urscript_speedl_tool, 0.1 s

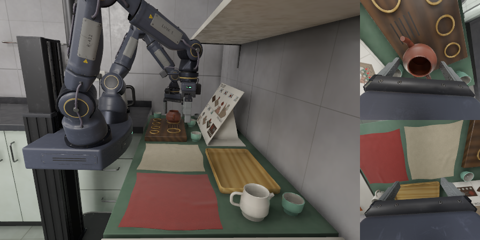R 31 186 727, 0 100 0, -2 0 100, 110. L -27 300 1202, 1 100 0, -87 1 50, 108. Base. Camera 386, 1 27 96, 100 -4 0

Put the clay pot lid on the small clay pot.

speedl(in_tool([0.000, 0.000, 0.000, 0.00, 0.00, 0.00]), a=5) # right
rq_move(0) # right
speedl(in_tool([-0.122, -0.008, -0.168, 0.14, -0.07, 0.39]), a=5) # left
rq_move(98) # left
set_base([0.000, 0.000, 0.00])
